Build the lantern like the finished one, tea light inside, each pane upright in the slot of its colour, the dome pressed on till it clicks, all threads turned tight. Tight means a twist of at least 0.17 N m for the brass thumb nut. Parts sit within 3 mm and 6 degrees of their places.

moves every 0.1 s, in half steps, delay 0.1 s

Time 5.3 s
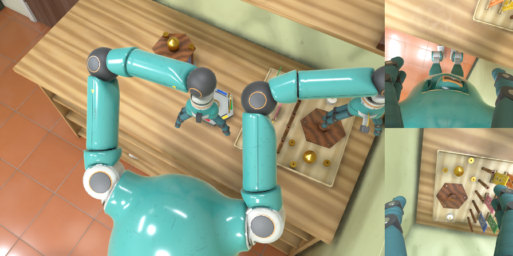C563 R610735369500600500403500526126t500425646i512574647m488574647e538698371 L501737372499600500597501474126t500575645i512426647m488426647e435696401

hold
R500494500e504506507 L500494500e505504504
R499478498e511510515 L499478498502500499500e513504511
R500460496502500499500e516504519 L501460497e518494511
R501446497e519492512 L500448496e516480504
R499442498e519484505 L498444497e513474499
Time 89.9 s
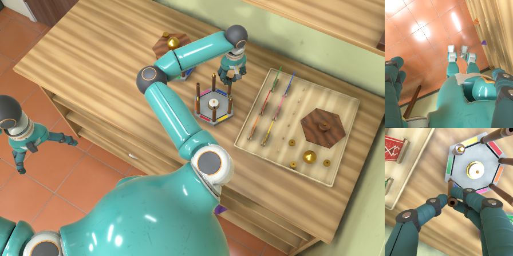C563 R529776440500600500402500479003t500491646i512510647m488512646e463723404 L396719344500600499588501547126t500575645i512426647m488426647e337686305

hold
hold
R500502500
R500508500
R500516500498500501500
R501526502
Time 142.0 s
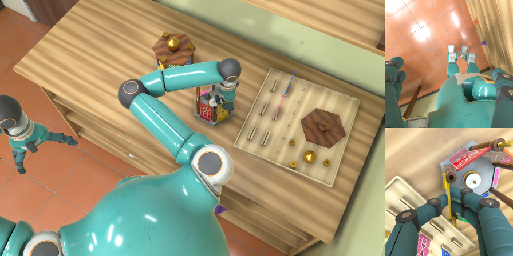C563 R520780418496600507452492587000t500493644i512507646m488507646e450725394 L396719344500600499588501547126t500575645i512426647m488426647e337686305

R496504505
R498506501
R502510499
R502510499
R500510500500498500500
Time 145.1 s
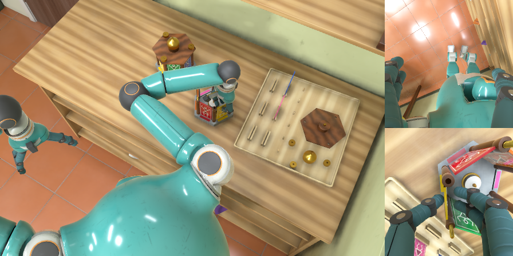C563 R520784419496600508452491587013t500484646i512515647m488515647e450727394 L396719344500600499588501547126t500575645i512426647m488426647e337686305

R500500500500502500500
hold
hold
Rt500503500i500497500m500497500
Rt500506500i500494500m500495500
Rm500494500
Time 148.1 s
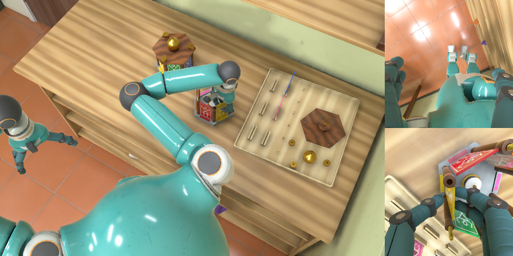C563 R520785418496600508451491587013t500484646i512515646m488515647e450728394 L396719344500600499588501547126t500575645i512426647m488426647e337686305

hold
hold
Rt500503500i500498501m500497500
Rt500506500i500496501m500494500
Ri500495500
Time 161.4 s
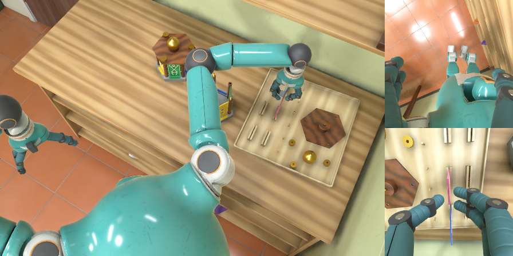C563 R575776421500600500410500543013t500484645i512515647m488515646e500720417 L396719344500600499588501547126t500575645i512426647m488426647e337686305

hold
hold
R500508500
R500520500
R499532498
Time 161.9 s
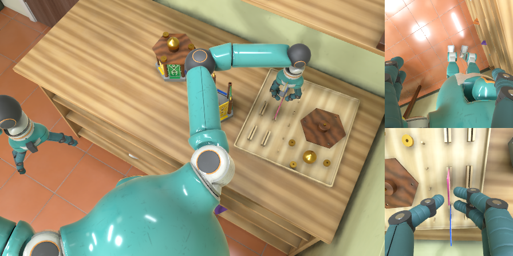C563 R575778421500600500410500543013t500484645i512515647m488515646e500720417 L396719344500600499588501547126t500575645i512426647m488426647e337686305

R499538498
R500532500
R500522500
R498512501
hold
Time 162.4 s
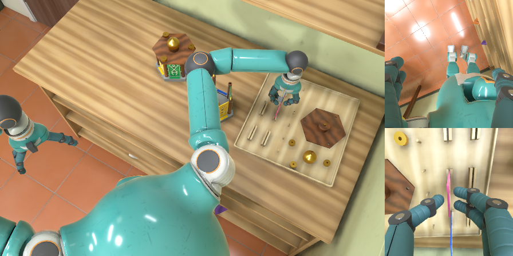C563 R575785421500600500410500543013t500484645i512515647m488515646e500724417 L396719344500600499588501547126t500575645i512426647m488426647e337686305

R500500500
hold
Rt500503500i500496500m500496500
Rt500504500i500495500m500495500
Ri500495500
Rt500504501i500495500m500495500
Rt500504501i500495500m500495500
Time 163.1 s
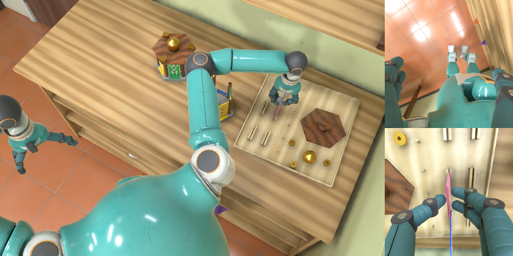C563 R575785421500600500410500543005t500488645i512511647m488510647e500724417 L396719344500600499588501547126t500575645i512426647m488426647e337686305

Rt500504500i500495500m500495500
R500496500i500495500m500496500
R500476500t500509496i500494497m500494497
R498454501500502500500t500517491i500488494m500488494
R483440507500506500500t500523486i500484490m500483490
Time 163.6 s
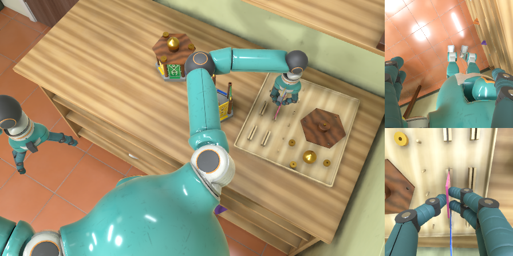C563 R575782421500600500410500544000t500490646i512507647m488506647e500721417 L396719344500600499588501547126t500575645i512426647m488426647e337686305

R464438514500510500500t500522487i500484491m500484491
R434440527501516502500i500483491m500483491
R411442538502520503500
R398444543501522502500
R396444544501524502500
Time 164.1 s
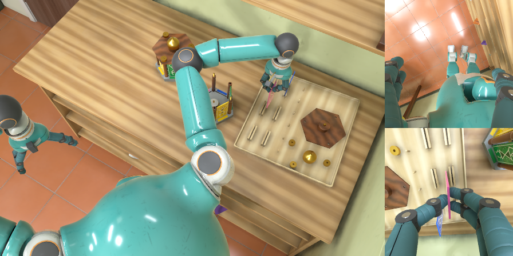C563 R556764429499600501418498557000t500492645i512506646m488506646e483714413 L396719344500600499588501547126t500575645i512426647m488426647e337686305

R393444543502526503500
R392446544502524503500e429452458
R390450545500524504500e432452454
R388456546502524503500e438460453
R388466546501524502500e447470457
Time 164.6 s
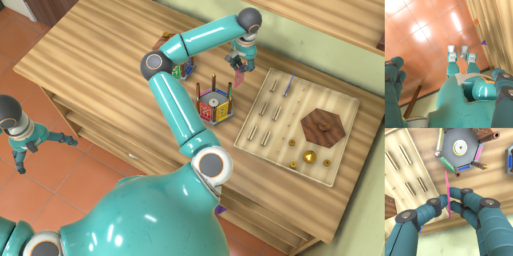C563 R529751440498600503432496573000t500492645i512506646m488506646e464705401 L396719344500600499588501547126t500575645i512426647m488426647e337686305

R392472544501524502500e454482460
R412492535501520502500
R434516527502516503500
R455558519502516503500
R471592514501514502500
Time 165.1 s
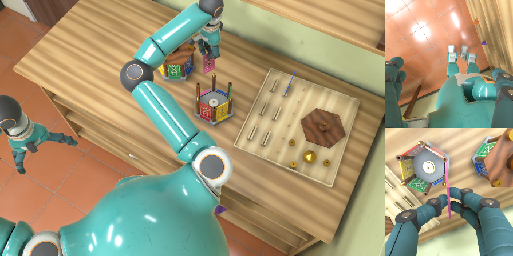C563 R505749449497600505446495584000t500492645i512506646m488506646e454707394 L396719344500600499588501547126t500575645i512426647m488426647e337685305

R485614506
R496620500
R502600499502502499500
R502566499
R500534500
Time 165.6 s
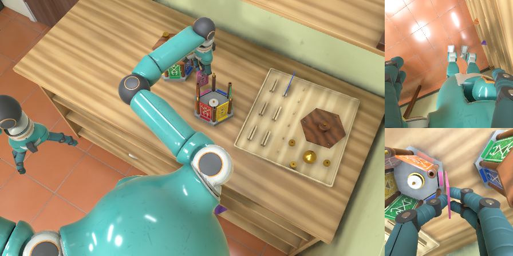C563 R502778451497600505451494587000t500492645i512506646m488506646e451723394 L396719344500600499588501547126t500575645i512426647m488426647e337685305

hold
R500500500
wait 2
R502498496
R504500491
R506500490
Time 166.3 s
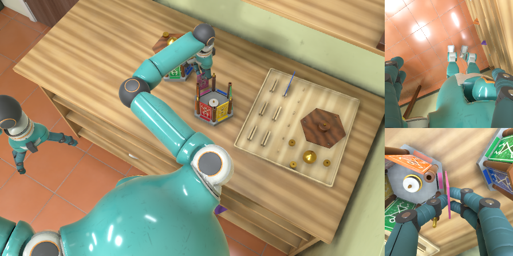C563 R503780450498600506451494587000t500492645i512506646m488506646e451723394 L396719344500600499588501547126t500575645i512426647m488426647e337685305

R506500490
R506500490502498499500
R504500491
R504500491
R506500490
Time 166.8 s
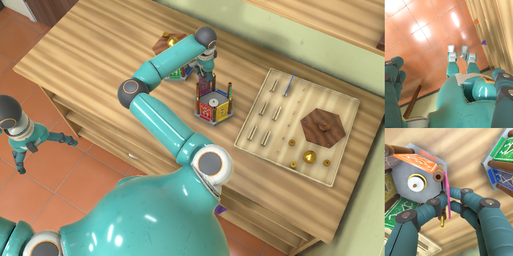C563 R504780447498600506450493587000t500492645i512506646m488506646e450724393 L396719344500600499588501547126t500575645i512426647m488426647e337685305

R506502490
R506502490
R503504494
R502506499e500496500
R500508500
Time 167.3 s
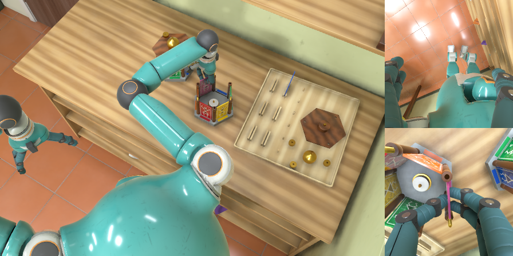C563 R505780445498600506451493587000t500492645i512506646m488506646e450724393 L396719344500600499588501547126t500575645i512426647m488426647e337685305

R500510500
R500512500
R500510500500496500500
R500508500500492500500
R500508500500492500500
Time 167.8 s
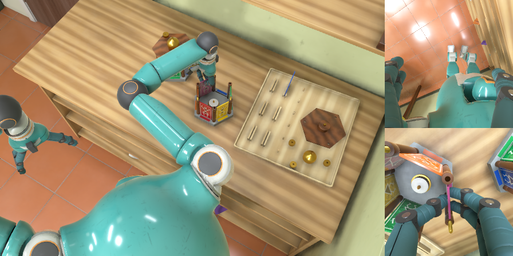C563 R505783445498600506449494586000t500492645i512506646m488506646e450725393 L396719344500600499588501547126t500575645i512426647m488426647e337685305

R500508500500492500500
R500506500500494500500
R500504500500496500500
R500502500
Rt500520489i500482491
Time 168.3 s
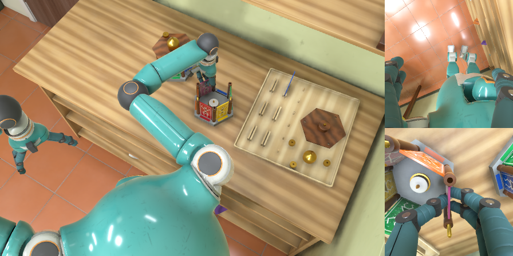C563 R505784445497600506444493583000t500491645i512507646m488506646e450725393 L396719344500600499588501547126t500575645i512426647m488426647e337685305

hold
Rt500516493i500486494m500487494
Rt500505498i500495498m500495498
Rt500499500i500501500m500501500
Rt500498500i500502500m500502500
Rt500497500i500503500m500503500
Rt500496500i500504500m500504500
Rt500494500i500506500m500507500
Rt500496500
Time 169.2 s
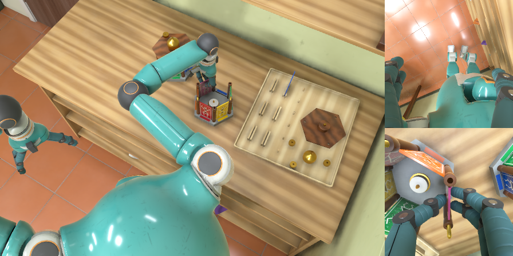C563 R505785445497600506444494583010t500485645i512513647m488512646e450726393 L396719344500600499588501547126t500575645i512426647m488426647e337685305

Ri500503500
hold
hold
R500498500500508500500
R500496500500516500500
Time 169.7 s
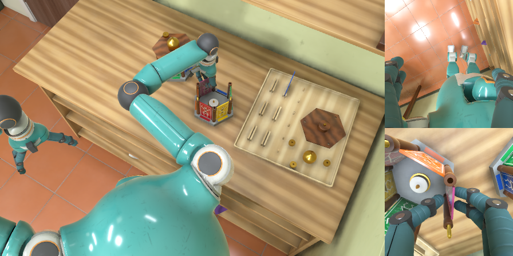C563 R505785445498600506446494584013t500484645i512515647m488515646e450726393 L396719344500600499588501547126t500575645i512426647m488426647e337685305

R500496500500512500500
hold
hold
Rt500504500i500496500m500497500
Ri500495500m500496500
Rt500504500i500495500
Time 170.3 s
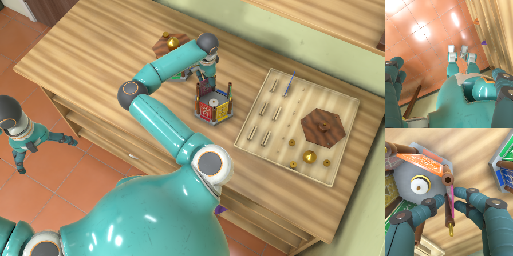C563 R505784445498600506451494587008t500487645i512512647m488513646e450725393 L396719344500600499588501547126t500575645i512426647m488426647e337685305

Rt500504500i500495500m500496500
Rt500504500i500495500m500496500
Rt500504500i500495500m500496500
Rt500500501i500498500m500496500
R498502501500496500500t500499500i500500499m500495500
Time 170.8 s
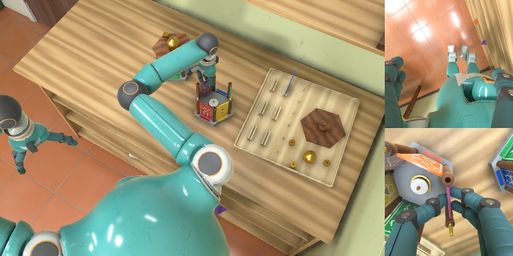C563 R505784445498600506451494587001t500490646i512508647m488508647e450725393 L396719344500600499588501547126t500575645i512426647m488426647e337685305

R498504501500492500500t500506497i500494497m500497498
R500506500500490500500t500517491i500487494m500491495
R500506500500490500500t500526485i500481490m500484491
R500504500500494500500t500526484i500479489m500483491
Rt500525485
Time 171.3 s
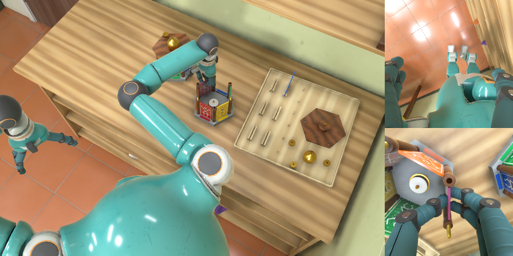C563 R505785445497600506444493583000t500492645i512508647m488506646e450726393 L396719344500600499588501547126t500575645i512426647m488426647e337685305

Ri500478489
hold
Rt500519490i500483492m500487494
Rt500507497i500494498m500495498
Rt500499500i500501500m500501500
Rt500498500i500502500m500502500
Rt500497500i500503500m500503500
Rt500496500i500504500m500504500
Rt500494500i500506500m500506500
Rt500496500m500505501
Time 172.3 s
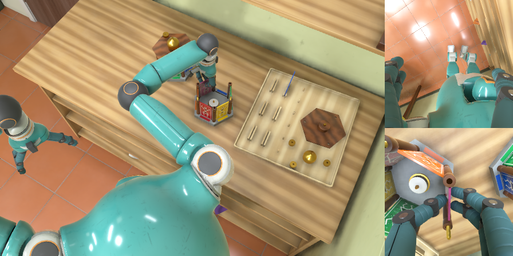C563 R505785445497600506444493583009t500486645i512513647m488512646e450726393 L396719344500600499588501547126t500575645i512426647m488426647e337685305

Ri500503500m500504501
hold
Rt500499500
R500496500500508500500
R500494500500516500500
